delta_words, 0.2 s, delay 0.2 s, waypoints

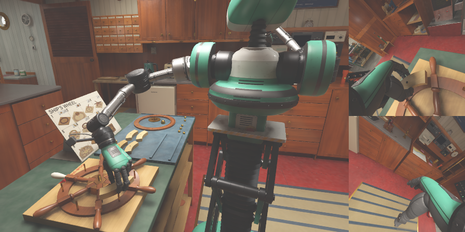R 549 86 1368, 0 100 0, 43 0 91, 96, tips 15 -12 123, 21 106 124, 4 106 125, -13 107 122, -28 104 102. L -200 451 574, 0 100 0, -73 0 69, 29, tips 15 -25 124, 24 -69 125, 6 -69 125, -10 -42 56, -22 -42 51. Base. Camera 558, -1 34 94, 100 2 0

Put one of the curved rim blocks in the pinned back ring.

R right 0 tipaway 0 L down 12 tipaway 0 close 14t501483496i499508498m500509497r500500500l500500500 B500500500
